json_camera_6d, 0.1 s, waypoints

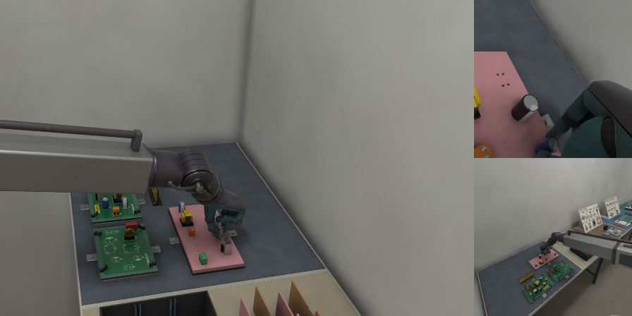R -40 167 1269, -8 89 45, 66 -29 69, 0, tips 15 37 121, 16 62 122, 7 32 75, -8 28 69, -16 30 60. Base. Camera 758, 8 -89 -45
{"arm": {"position": [-0.040, 0.167, 1.269], "rotation": [-0.744, -0.348, 0.571, 0.664, -0.289, 0.690], "gripper": 0.000, "thumb": [0.015, 0.037, 0.121], "index": [0.016, 0.062, 0.122], "middle": [0.007, 0.032, 0.075], "ring": [-0.008, 0.028, 0.069], "little": [-0.016, 0.030, 0.060]}, "base": [0.000, 0.000, 0.000]}

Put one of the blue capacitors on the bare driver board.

{"arm": {"position": [-0.037, 0.134, 1.252], "rotation": [-0.744, -0.348, 0.570, 0.663, -0.284, 0.692], "gripper": 0.000, "thumb": [0.016, 0.049, 0.116], "index": [0.018, 0.048, 0.118], "middle": [0.007, 0.032, 0.071], "ring": [-0.008, 0.027, 0.066], "little": [-0.016, 0.031, 0.059]}, "base": [0.000, 0.000, 0.000]}
